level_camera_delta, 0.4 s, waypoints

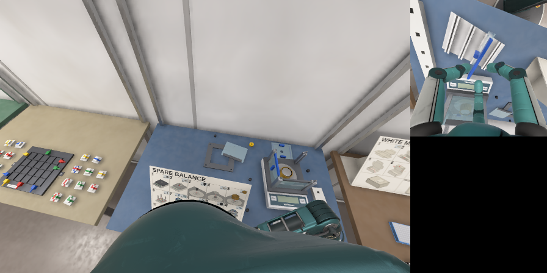R 385 719 61, 0 100 3, -91 -1 42, 36, tips 0 -27 152, 23 13 153, -23 13 152. Base. Camera 875, 0 81 59, 100 0 0

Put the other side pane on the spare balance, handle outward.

R500512494496497500499t500500500i500500500m501500500 B500500500
